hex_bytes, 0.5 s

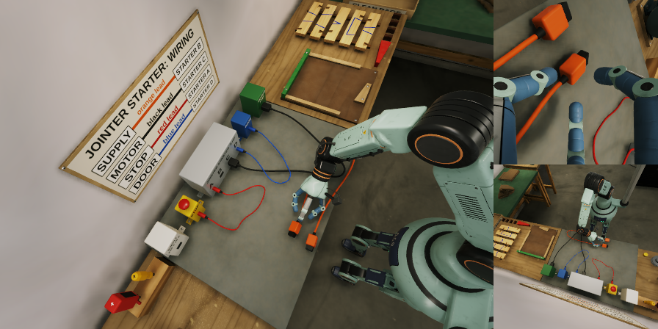R 107 839 176, -37 64 -67, -91 -38 14, 47, tips 0 -32 147, 27 16 147, -27 16 146. Base. Camera 908, -10 91 41, 99 11 0

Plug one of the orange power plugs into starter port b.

7E284F8429078BB972AC5800800800800800800800800800800800800
